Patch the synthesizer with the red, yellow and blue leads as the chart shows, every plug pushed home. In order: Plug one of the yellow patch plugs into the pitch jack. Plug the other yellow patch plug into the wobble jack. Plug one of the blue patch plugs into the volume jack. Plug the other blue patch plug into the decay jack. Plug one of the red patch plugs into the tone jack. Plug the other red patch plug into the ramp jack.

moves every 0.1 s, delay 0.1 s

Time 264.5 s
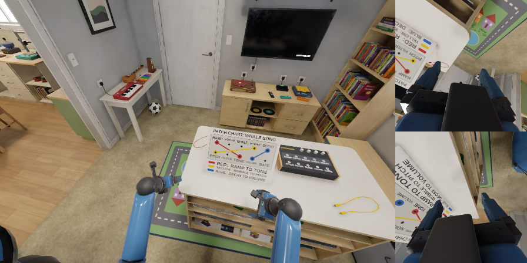C543 R569691328478587544463534414094e552656230 L466682355522579557404529497094e448656244

hold
L493496499499498500500
L483491499499495501500
L472486498498491502500
L462481498497488502500
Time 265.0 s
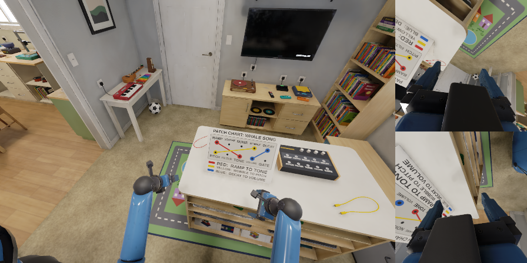C543 R569691328478587544463534414094e552656230 L461680354518580557404528492094e448656244

L457477498496487502500
L456477497496486503500
L456477497496486503500
L455477497496486503500
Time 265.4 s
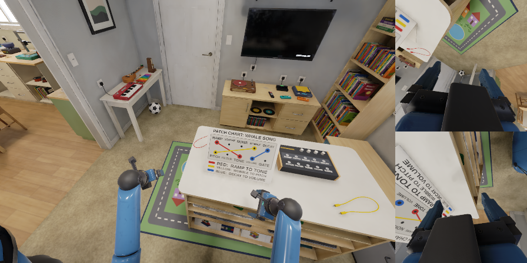C543 R569691328478587544463534414094e552656230 L443670353504584555407524471094e448656249

L455477497497486503500
L455477497497485503500
L462480497497487502500
L472485497498491502500
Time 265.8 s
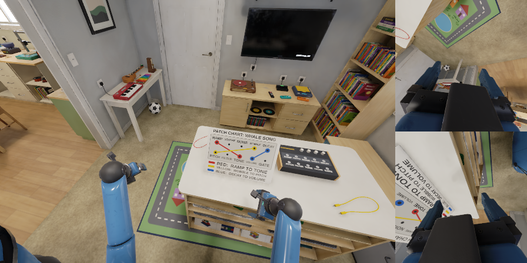C543 R569691328478587544463534414094e552656230 L423660351490586550415519451094e445655257

L484491498498495501500
hold
L499499500
hold
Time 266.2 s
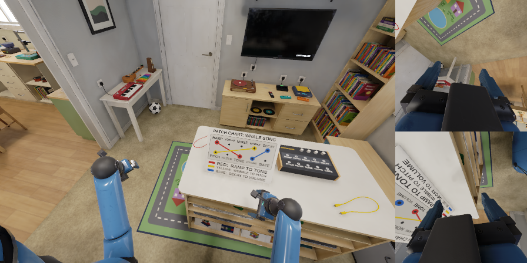C543 R569691328478587544463534414094e552656230 L417657351486587547418517446094e443655262

hold
B500498500
B501493499
B503487498
B504480497
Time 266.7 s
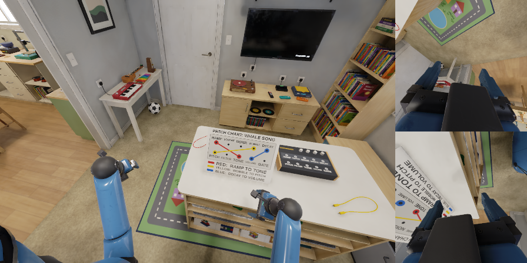C543 R569691328478587544463535414094e553656230 L418657351487587547418517446094e444655262

L504499501 B505473496
B506466495
B506461494
B507456493
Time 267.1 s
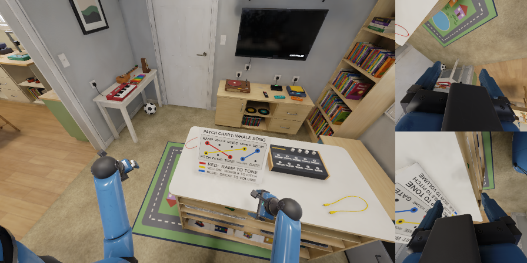C543 R569691328478587544463534414094e550656230 L417657351486587547418517446094e441655262

B508451493
B509447492
B510443492
B511439491
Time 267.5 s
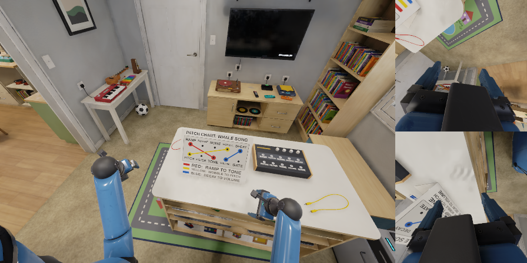C543 R569691328478587544463535414094e549656230 L417657351486587547418517446094e441655262

B511436490
B511435490
B511433490
B511432490
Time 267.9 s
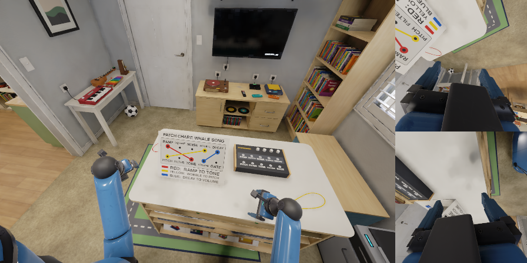C543 R569691328478587544463534414094e548656230 L417657351486587547418517446094e439655261

B511432490
B511433490
B511434491
B511437491
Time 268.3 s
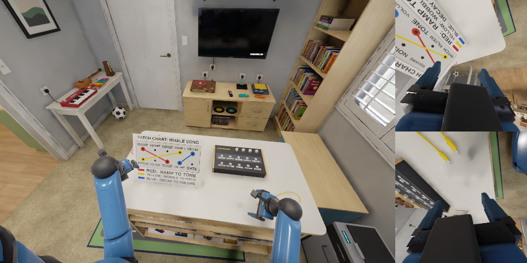C543 R569691328478587544463534414094e548656230 L417657351486587547418517446094e439655262

B511439491
B510442491
B509447492
B508451493
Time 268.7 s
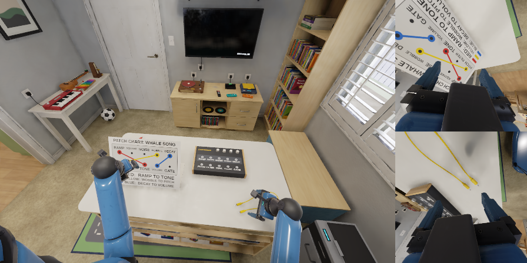C543 R569691328478587544463534414094e548656230 L417657351486587547418517446094e440655262

B508455493
B507461494
B506468495
B505473496
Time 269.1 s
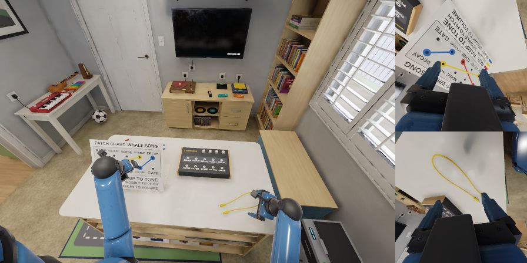C543 R568691328478587544463534414094e549656230 L417657351486587547418516446094e440655262

B504479497
B502486498
B501493499
hold
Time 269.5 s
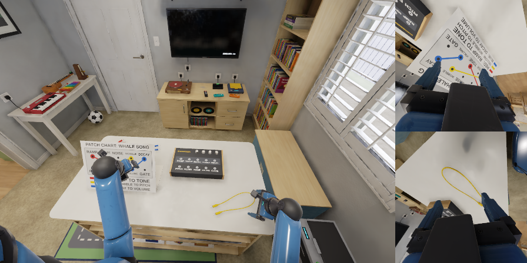C543 R568691328478587544463534414094e550656230 L417657351486587547418516446094e442655262

hold
hold
hold
hold
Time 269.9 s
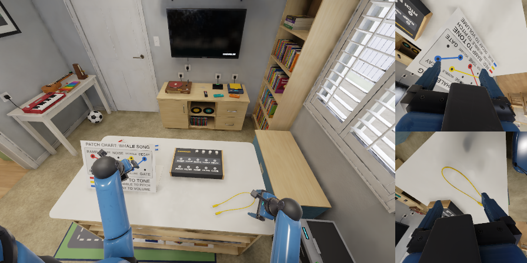C543 R569691328478587544463534414094e552656230 L417657351486587547418517446094e444655262

hold
R494502501498496501460
R486504503496492502460
R480506505495488504460
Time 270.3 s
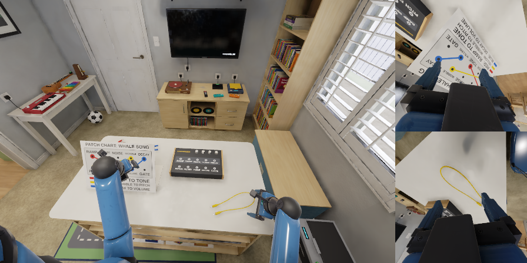C543 R567692329475588541466532412094e552656231 L417657351486587547418517446094e443655262

R476507505493485505500
R474507506492484505460
R475508506493484505460
R475508505493484506468
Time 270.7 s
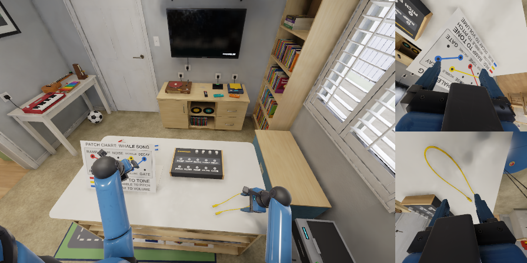C543 R556695331462589525485521403054e556656240 L417657351486587547418517446094e443655262

R474507505492484505500
R474507505493484505500
R474507505493484505500
R474507505492484505500
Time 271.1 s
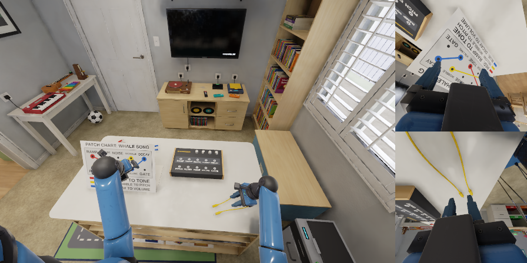C543 R545699333451587504509509401030e558655251 L417657351486587547418517446094e443655262

R475506505493485505500
R481505504494488504500
R487504502496492503500
R493501501
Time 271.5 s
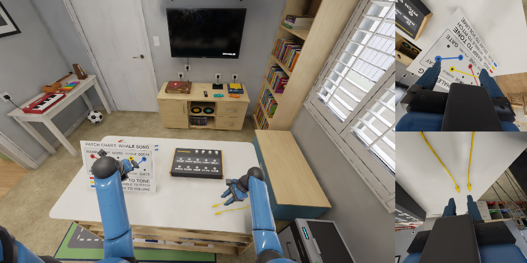C543 R535701335447583484529500404030e558653264 L417657351486587547418517446094e443655262

R498500500500499500500
hold
hold
hold
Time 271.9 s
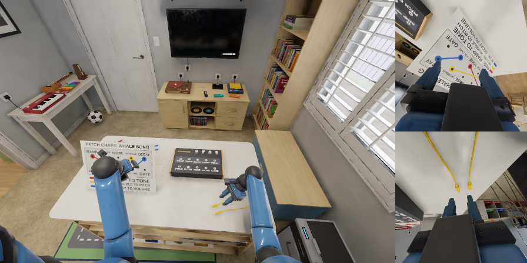C543 R534702336447583483531500405030e558652266 L417657351486587547418517446094e443655262

R491514501
R483528502500499500500
R482530500
R485525497
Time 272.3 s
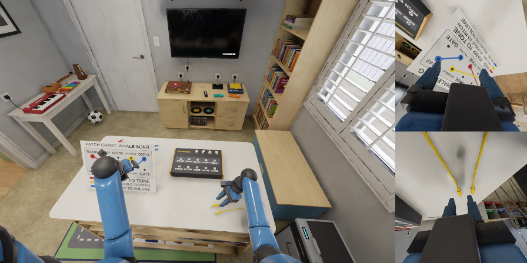C543 R529710336447583482532500405030e557652267 L417657351486587547418517446094e443655262

R490518497
R496511498
R499505500
hold
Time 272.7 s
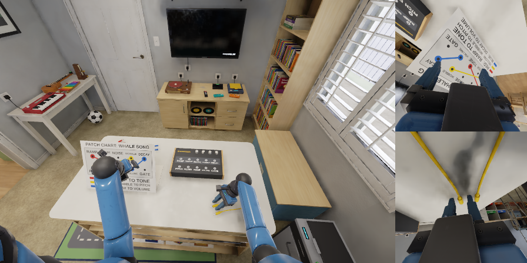C543 R526717335447583482532500405030e556652267 L417657351486587547418517446094e443655262

hold
hold
R500502500
R500503500
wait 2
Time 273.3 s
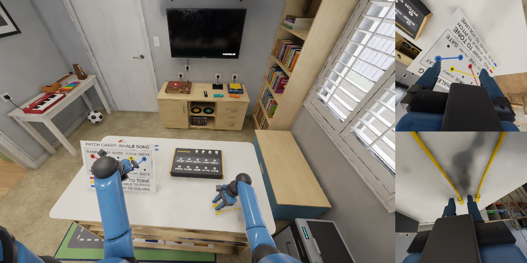C543 R526717335447583482532500405030e556652268 L417657351486587548418517446094e443655263

hold
R500503500500500500470
hold
hold
hold
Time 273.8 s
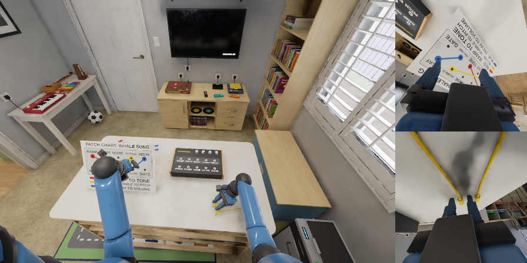C543 R526717335447583482532500405022e556652268 L417657351486587547418517446094e443655263

hold
hold
hold
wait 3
R498491501501499500500
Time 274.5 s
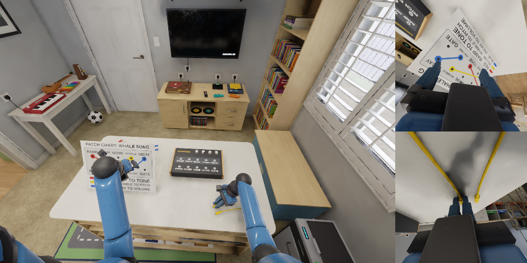C543 R526717335447583482532500405010e556652268 L417657351486587548418517446094e443655263

R496479503503498499500
R491475509507495496500
R486479514510492493500
R484483517512491492500
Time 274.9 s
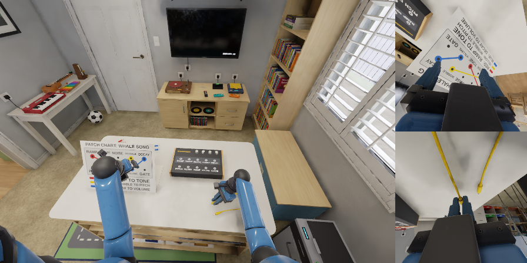C543 R523709338452586486537506407011e555652266 L417657351486587547418517446094e443655262

R483486518513491492500
R483488518514491492500
R483490518514491492500
R483491518513491491500
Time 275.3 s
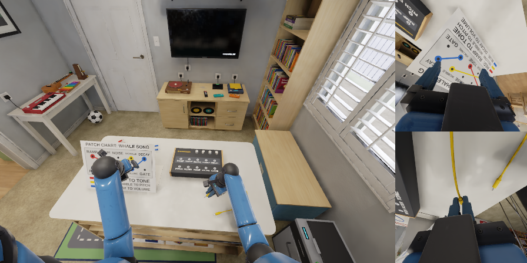C543 R516703346464593498551518416011e551652268 L417657351486587547418517446094e443655262

R483491518513491491500
R483490518514491492500
R483491517514491492500
R483491517513491492500
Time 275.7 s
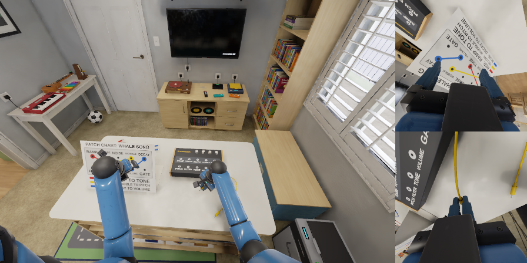C543 R509700353475596512563525427011e547650270 L417657351486587547418517446094e443655262

R483491517513491492500
R483491518514491492500
R483491517514491491500
R483491517513491491500
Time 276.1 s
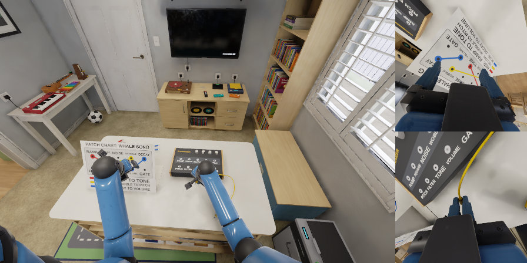C543 R500695362486594531578530445010e542649271 L417657351486587547418517446094e443655262

R483491517513491492500
R483491517514491492500
R484491517514491492500
R484491517513491492500
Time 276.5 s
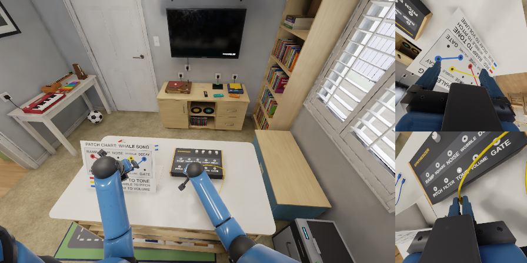C543 R493691369492587548588528463010e537648272 L417657351486587547418517446094e443655262

R483490517513491492500
R483491516514491491500
R483491516514491491500
R483491517514491492500
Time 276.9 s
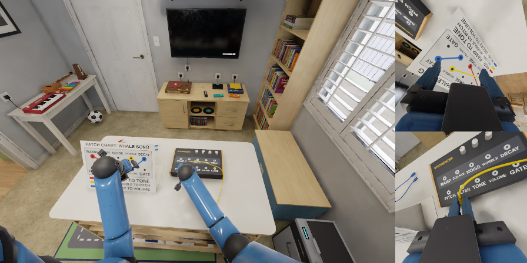C543 R485688377496577564596522481010e533647273 L417657351486587547418517446094e443655262

R483492516513490492500
R484494515513490491500
R484494516513491491500
R485498516513491492500
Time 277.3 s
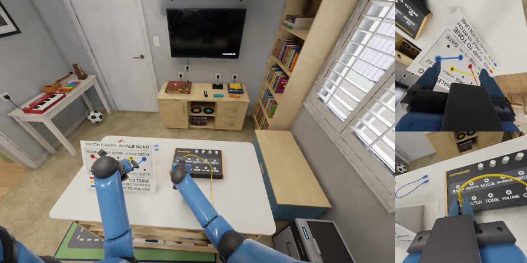C543 R478684384495563577599510499010e529645275 L417657351486587547418517446094e443655262

R486504515512491493500
R490512509508493495500
R495517503503497498500
R499511500
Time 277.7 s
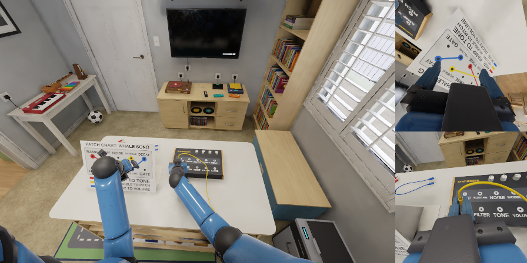C543 R473688390491552585599500510011e526642277 L417657351486587547418517446094e443655262

R500503499500500500500
hold
hold
hold
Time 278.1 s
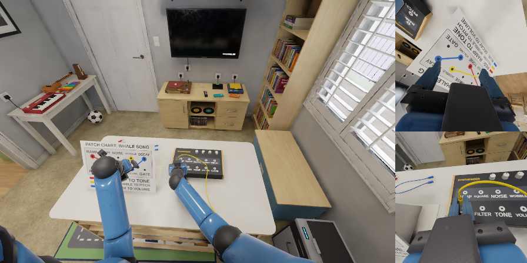C543 R472690390491552585599500511011e526642278 L417657351486587547418517446094e443655262

hold
hold
hold
R501510501
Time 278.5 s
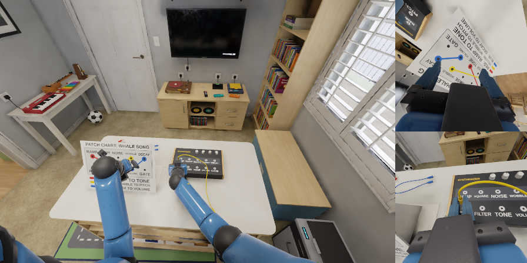C543 R472690390491552585599500511010e526642278 L417657351486587547418517446094e443655262

R501519502
R500518501
R500512501
R500509500
